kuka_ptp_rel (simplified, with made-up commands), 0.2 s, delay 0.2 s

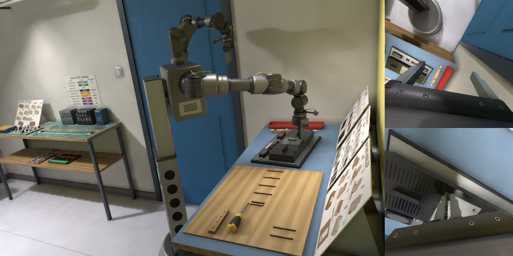R joints 83 11 -107 47 -72 7 -46, 647 -200 72, 0 0 -100, -9 -100 0, 8. L joints 156 32 -129 110 -77 50 128, 431 289 508, 0 0 -100, 44 90 0, 110. Torso joints 814. Base. Camera -220 -1737 738, 16 94 -30, 97 -21 -15

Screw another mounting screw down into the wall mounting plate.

R: PTP_REL {A1 0.14, A2 0.01, A3 -0.33, A4 0.23, A5 0.15, A6 0.17, A7 25.57}
R: GRIP(0.0)
L: PTP_REL {A1 0.03, A2 -0.03, A3 -0.02, A4 -0.06, A5 -0.03, A6 0.05, A7 -0.06}
